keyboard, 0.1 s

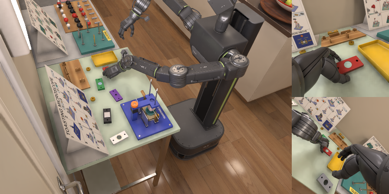R -55 847 1175, 0 100 0, -88 0 -47, 40, tips 12 12 104, 20 66 105, 5 66 105, -8 34 55, -18 33 50. L -157 1034 1052, -24 86 46, 89 0 46, 34, tips 13 -7 104, 13 -71 105, 5 -37 62, -8 -34 55, -18 -33 50. Base. Camera 1046, 5 76 64, 100 -6 0

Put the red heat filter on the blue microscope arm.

L> x8
